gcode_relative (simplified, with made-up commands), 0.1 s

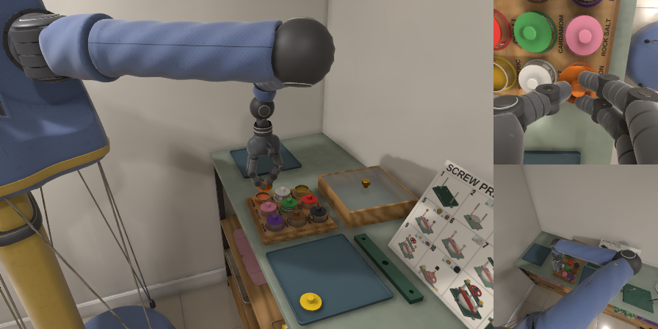R 581 -368 119, 0 0 -100, -90 43 0, 5, tips 0 -16 176, 15 12 178, -15 10 178. Camera -100 -1161 749, 53 70 -47, 77 -63 -6

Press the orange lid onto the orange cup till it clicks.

G91 G1 X-0.1 Y3.9 Z-3.9 A0.0 B0.0 C0.0 S0.0
